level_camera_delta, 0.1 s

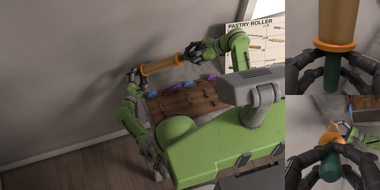R 163 1364 979, -70 69 20, -2 26 -97, 0, tips 20 -4 144, 18 6 145, -18 4 144, -18 -6 145. L -61 1581 1043, 27 0 96, 69 70 -20, 22, tips 19 20 145, 18 -18 146, -18 -19 146, -18 19 146. Base. Camera 1710, -3 87 50, 100 3 0

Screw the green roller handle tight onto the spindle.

R501498500465536511500t498525484i500462470m500465473r500538472 L499500500500500498485t501468482i499539479m499542475r499459475
